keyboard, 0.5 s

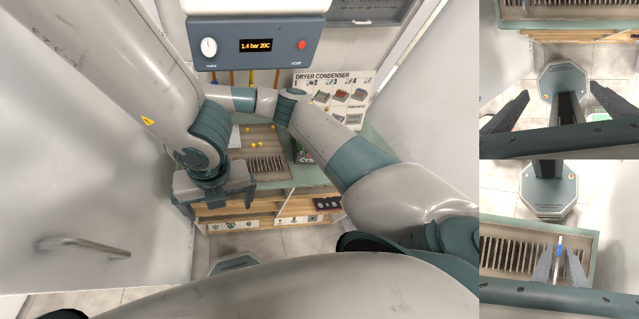R -173 517 377, 3 96 -28, -100 1 -9, 24. L -48 401 145, 0 100 0, 97 0 22, 128. Camera 634, 0 80 60, 100 0 0

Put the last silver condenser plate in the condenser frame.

-
